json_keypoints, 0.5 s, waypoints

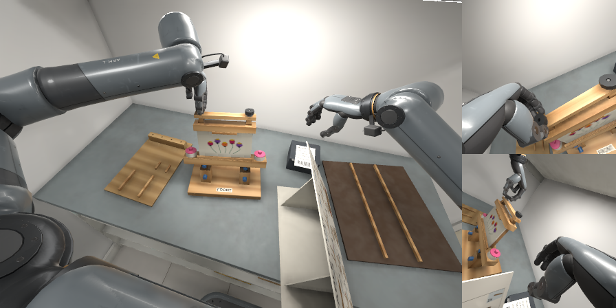R 625 -96 297, 15 21 -97, 58 77 26, 34, tips 17 22 123, 26 72 125, 6 73 125, -15 72 121. L 573 254 330, -17 -5 -98, -93 -33 18, 21, tips 17 -28 123, 25 -64 125, 6 -65 125, -13 -40 66. Base. Head 17 49. Camera 125 22 684, 63 19 -75, 29 -96 0
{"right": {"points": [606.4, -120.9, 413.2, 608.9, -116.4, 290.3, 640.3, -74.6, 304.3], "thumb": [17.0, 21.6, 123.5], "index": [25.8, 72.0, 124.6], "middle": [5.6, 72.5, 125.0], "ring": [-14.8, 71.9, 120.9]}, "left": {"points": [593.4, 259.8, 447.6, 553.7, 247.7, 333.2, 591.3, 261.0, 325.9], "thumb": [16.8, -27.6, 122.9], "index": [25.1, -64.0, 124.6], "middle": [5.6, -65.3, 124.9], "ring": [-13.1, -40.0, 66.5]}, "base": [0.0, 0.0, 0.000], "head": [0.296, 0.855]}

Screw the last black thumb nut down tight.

{"right": {"points": [606.1, -120.6, 413.2, 608.6, -116.3, 290.3, 640.0, -74.3, 304.4], "thumb": [17.0, 20.9, 123.5], "index": [25.6, 72.0, 124.7], "middle": [5.6, 72.6, 125.0], "ring": [-15.0, 72.3, 120.9]}, "left": {"points": [593.5, 260.5, 447.0, 561.8, 261.3, 330.7, 582.1, 251.2, 327.3], "thumb": [20.2, -57.9, 112.0], "index": [24.0, -48.6, 119.4], "middle": [5.6, -49.9, 118.5], "ring": [-13.2, -40.0, 60.6]}}
